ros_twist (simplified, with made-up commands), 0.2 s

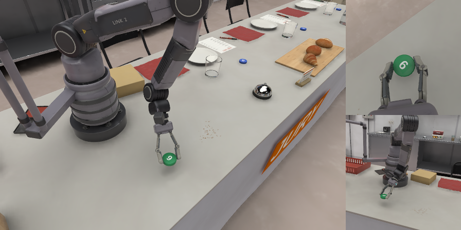R 304 -159 65, 33 -63 -71, -88 -48 1, 42. Camera 380 -555 590, -13 74 -66, 98 18 1

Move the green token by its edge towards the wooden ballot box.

twist: {linear: {x: -0.120, y: -0.199, z: -0.022}, angular: {x: -0.03, y: -0.01, z: -0.69}}
gripper: {position: 0.032}
